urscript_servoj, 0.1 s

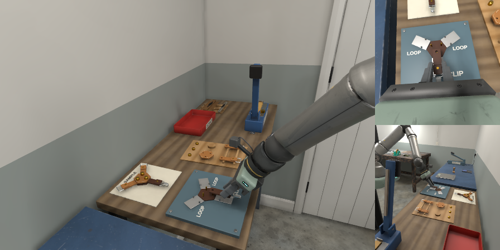R joints -60 46 -56 130 -50 -27 -99, 544 82 49, 60 -1 -80, -2 -100 0, 21. Torso joints 541. Base. Camera 409 617 516, 39 -82 -41, -91 -41 -5
servoj([-1.0508, 0.8054, -0.9777, 2.2714, -0.8752, -0.4741, -1.7279])
rq_move(206)
set_torso([0.541])
set_base([0.000, 0.000, 0.0000])

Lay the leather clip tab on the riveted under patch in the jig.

servoj([-1.0498, 0.8329, -0.9736, 2.2704, -0.8473, -0.4894, -1.7332])
rq_move(255)
